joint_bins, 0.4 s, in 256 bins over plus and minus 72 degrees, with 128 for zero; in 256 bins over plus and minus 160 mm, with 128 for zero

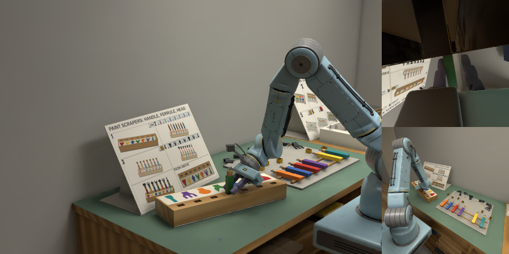R joints -43 37 -24 133 100 70 2, 440 299 925, 22 79 -57, -96 27 0, 28. Torso joints 518. Base. Camera -519 1486 1526, 66 -70 -26, -73 -69 0

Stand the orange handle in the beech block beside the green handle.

129 127 128 129 127 128 128 106 128 128 128 128
